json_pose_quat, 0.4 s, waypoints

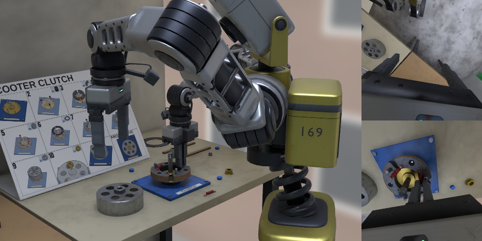R 318 -255 66, 0 0 -100, -48 -88 0, 8. L 319 248 297, 0 0 -100, 0 100 0, 110. Base. Camera -76 1138 618, 26 -92 -28, -96 -27 -1
{"right": {"position": [0.318, -0.255, 0.066], "rotation": [0.002, -0.969, 0.245, 0.003], "gripper": 0.008}, "left": {"position": [0.319, 0.248, 0.297], "rotation": [0.000, 0.000, 1.000, 0.000], "gripper": 0.110}, "base": [0.000, 0.000, 0.000]}

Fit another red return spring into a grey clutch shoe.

{"right": {"gripper": 0.023}}
